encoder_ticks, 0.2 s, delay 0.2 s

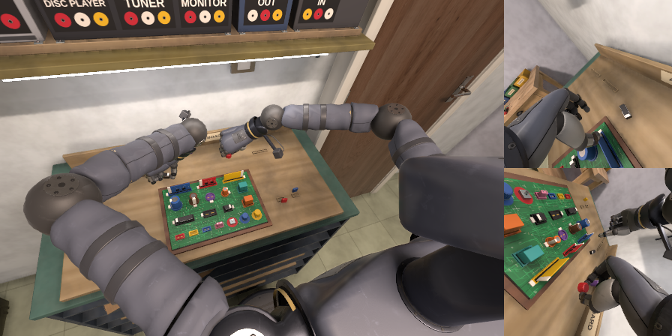R joints 91 16 -104 78 104 -34 -52, 606 74 106, 43 7 -90, -17 99 0, 5, tips 16 32 124, 15 60 126, 7 44 65, -10 43 58, -22 41 52. L joints 98 40 -111 94 68 -101 134, 563 301 109, -1 2 -100, -17 -99 -2, 28, tips 15 -17 124, 16 -76 125, 7 -44 74, -10 -40 66, -21 -39 60. Torso joints 716. Camera 78 252 739, 55 -29 -78, -34 -93 11
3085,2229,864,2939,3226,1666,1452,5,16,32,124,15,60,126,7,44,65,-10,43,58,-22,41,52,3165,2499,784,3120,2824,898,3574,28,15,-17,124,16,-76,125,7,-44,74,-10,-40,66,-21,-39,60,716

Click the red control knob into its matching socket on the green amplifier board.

3066,2265,894,3097,3252,1630,1337,0,17,44,121,17,47,122,7,45,63,-10,43,56,-22,42,51,3110,2417,768,2937,2775,1008,3465,29,15,-16,124,16,-77,125,7,-43,74,-11,-40,66,-21,-39,60,717
